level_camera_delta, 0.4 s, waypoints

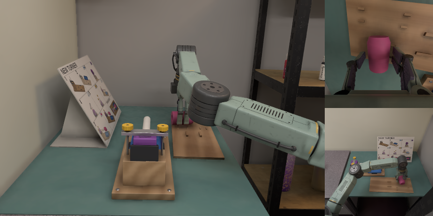R 85 347 1126, -1 99 16, 13 16 -98, 70. Base. Camera 392, 1 27 96, 100 -3 0

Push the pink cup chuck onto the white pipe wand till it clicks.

R500503501500500500470 B500500500
